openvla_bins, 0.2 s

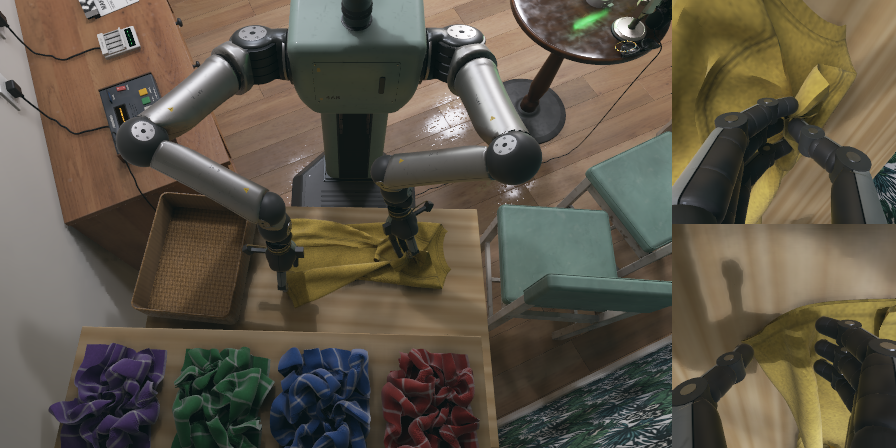R -134 136 1250, 2 57 82, 2 -82 57, 57, tips 0 -38 145, 23 37 146, 0 37 147, -23 36 146. L 196 73 1279, 22 69 69, 41 58 -71, 2, tips 0 13 145, 23 3 145, 0 -7 148, -23 3 145. Base. Camera 2008, -3 -38 -93

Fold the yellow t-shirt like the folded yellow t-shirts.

129 136 125 141 128 128 116 128 128 128 128 128 128 128 128 128 128 128 128 128 128 128 128 128 128 0 128 128 128 128 128 128 128 128 128 128 128 128 128 128 128
